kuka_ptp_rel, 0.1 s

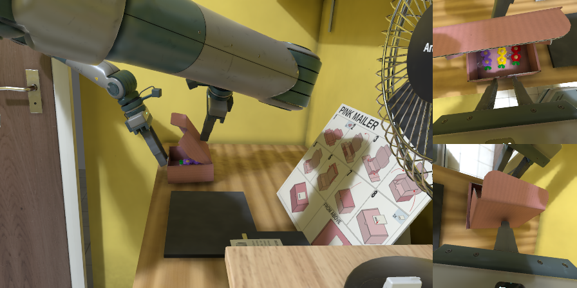R joints 75 16 -83 77 -102 60 -78, 732 63 121, 20 45 -87, 64 61 47, 0. L joints 85 42 -114 105 -118 39 33, 646 157 42, 33 -33 -88, -70 -72 0, 41. Torso joints 753. Base. Camera -41 -614 416, 74 60 -30, 64 -77 5

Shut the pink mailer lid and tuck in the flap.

R: PTP_REL {A1 -0.01, A2 -0.02, A3 -0.07, A4 0.21, A5 -0.14, A6 -0.02, A7 0.28}
